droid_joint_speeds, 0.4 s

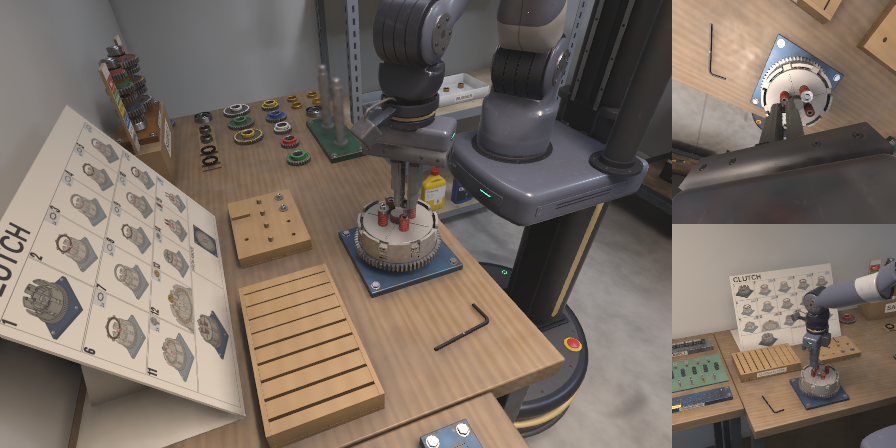R joints -30 26 93 0 61 -15, 417 210 1008, 0 0 -100, 71 -71 0, 9. Torso joints 525. Base. Camera 635 631 1344, -20 -75 -63, -95 31 -8

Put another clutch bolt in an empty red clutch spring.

[0.01, 0.01, 0.00, 0.00, -0.01, -0.01, 1.00, 0.000, 0.000, 0.000, 0.000]
